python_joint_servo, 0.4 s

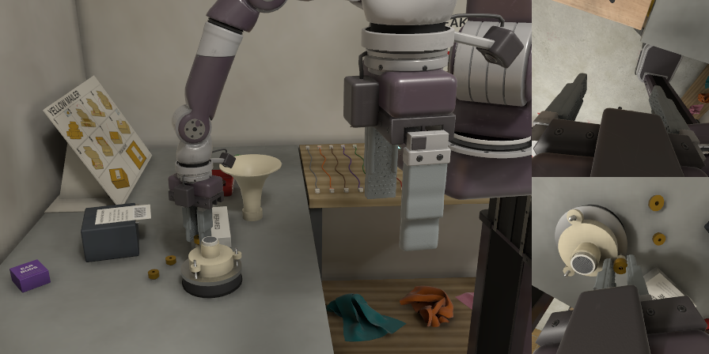R joints -11 48 34 74 0 23 -44, 475 -104 901, 1 0 -100, 81 -58 1, 21. L joints 51 -1 31 95 0 55 -51, 277 461 1195, -1 0 -100, 0 -100 0, 94. Torso joints 844. Base. Camera 429 899 1399, -8 -93 -36, -99 10 -3
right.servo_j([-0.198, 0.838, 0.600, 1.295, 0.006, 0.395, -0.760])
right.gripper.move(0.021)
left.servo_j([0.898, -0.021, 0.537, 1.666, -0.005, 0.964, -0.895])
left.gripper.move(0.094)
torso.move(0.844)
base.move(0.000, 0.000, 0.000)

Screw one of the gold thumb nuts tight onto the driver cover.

right.servo_j([-0.196, 0.836, 0.600, 1.302, 0.008, 0.394, 0.196])
right.gripper.move(0.015)
left.servo_j([0.899, -0.023, 0.537, 1.668, -0.004, 0.963, -0.897])
